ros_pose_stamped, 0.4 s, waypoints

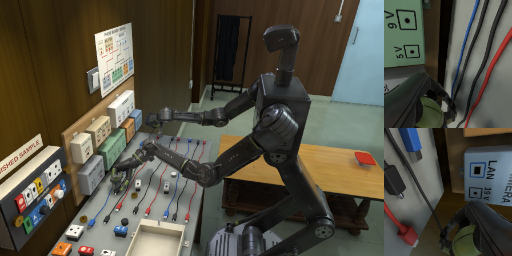R 640 -302 36, -2 -73 -68, 100 -2 -1, 2, tips 15 35 124, 16 59 125, 7 44 66, -10 42 58, -22 41 53. L 637 250 20, 1 75 -67, -100 1 0, 1, tips 15 -36 124, 16 -60 125, 6 -44 70, -10 -40 62, -21 -39 56. Base. Camera 215 1097 794, 13 -88 -46, -98 -17 5
right_pose: {position: {x: 0.6404, y: -0.3019, z: 0.0360}, orientation: {x: 0.652, y: 0.644, z: -0.288, w: 0.279}}
right_gripper: {position: 0.0020}
right_thumb: {thumb_x: 0.0150, thumb_y: 0.0346, thumb_z: 0.1241}
right_index: {index_x: 0.0157, index_y: 0.0595, index_z: 0.1255}
right_middle: {middle_x: 0.0066, middle_y: 0.0438, middle_z: 0.0661}
right_ring: {ring_x: -0.0104, ring_y: 0.0416, ring_z: 0.0579}
right_little: {little_x: -0.0218, little_y: 0.0412, little_z: 0.0527}
left_pose: {position: {x: 0.6368, y: 0.2504, z: 0.0197}, orientation: {x: -0.644, y: 0.647, z: 0.286, w: 0.291}}
left_gripper: {position: 0.0006}
left_thumb: {thumb_x: 0.0151, thumb_y: -0.0363, thumb_z: 0.1238}
left_index: {index_x: 0.0157, index_y: -0.0600, index_z: 0.1253}
left_middle: {middle_x: 0.0063, middle_y: -0.0439, middle_z: 0.0704}
left_ring: {ring_x: -0.0097, ring_y: -0.0402, ring_z: 0.0621}
left_little: {little_x: -0.0206, little_y: -0.0391, little_z: 0.0558}
base: {forward: 0.0000, left: 0.0000, turn_left: 0.000}

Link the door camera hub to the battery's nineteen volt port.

right_pose: {position: {x: 0.6403, y: -0.3018, z: 0.0361}, orientation: {x: 0.652, y: 0.644, z: -0.288, w: 0.279}}
right_gripper: {position: 0.0000}
right_thumb: {thumb_x: 0.0157, thumb_y: 0.0411, thumb_z: 0.1223}
right_index: {index_x: 0.0171, index_y: 0.0524, index_z: 0.1233}
right_middle: {middle_x: 0.0066, middle_y: 0.0438, middle_z: 0.0659}
right_ring: {ring_x: -0.0105, ring_y: 0.0417, ring_z: 0.0578}
right_little: {little_x: -0.0213, little_y: 0.0407, little_z: 0.0530}
left_pose: {position: {x: 0.6363, y: 0.2476, z: 0.0378}, orientation: {x: -0.644, y: 0.647, z: 0.287, w: 0.291}}
left_gripper: {position: 0.0000}
left_thumb: {thumb_x: 0.0161, thumb_y: -0.0483, thumb_z: 0.1198}
left_index: {index_x: 0.0175, index_y: -0.0466, index_z: 0.1205}
left_middle: {middle_x: 0.0063, middle_y: -0.0439, middle_z: 0.0663}
left_ring: {ring_x: -0.0096, ring_y: -0.0401, ring_z: 0.0581}
left_little: {little_x: -0.0205, little_y: -0.0391, little_z: 0.0529}
base: {forward: -0.0001, left: 0.0000, turn_left: 0.000}
